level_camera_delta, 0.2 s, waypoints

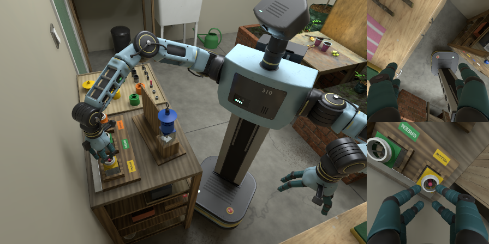R -272 731 478, 2 100 -3, 84 -3 -54, 26, tips 18 -20 131, 19 22 132, -19 16 130, -19 -16 131. L 413 640 294, 0 100 0, -84 0 54, 112, tips 19 66 131, 19 -66 131, -19 -66 131, -19 66 131. Base. Camera 1708, 4 74 68, 100 -5 0

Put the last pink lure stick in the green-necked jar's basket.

R485486553500512500497t500500500i500498500m500503501r500497501 L500500500 B500500500
